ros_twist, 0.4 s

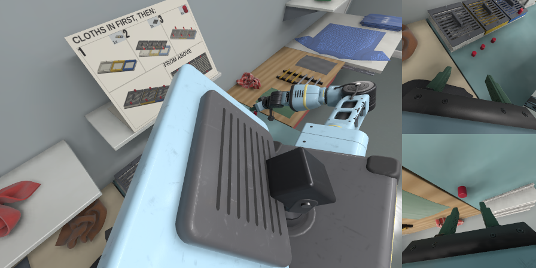R 409 -665 62, 59 -30 -75, 45 89 0, 48. L 425 213 153, 40 -52 -75, -79 -61 1, 79. Base. Camera 130 160 821, 44 -48 -76, -80 -59 -9

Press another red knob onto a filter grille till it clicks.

right_twist: {linear: {x: -0.017, y: -0.024, z: -0.010}, angular: {x: 0.00, y: 0.00, z: -0.03}}
right_gripper: {position: 0.048}
left_twist: {linear: {x: 0.000, y: 0.000, z: 0.000}, angular: {x: 0.00, y: 0.00, z: 0.00}}
left_gripper: {position: 0.079}
cmd_vel: {linear: {x: 0.000, y: 0.000}, angular: {z: 0.000}}
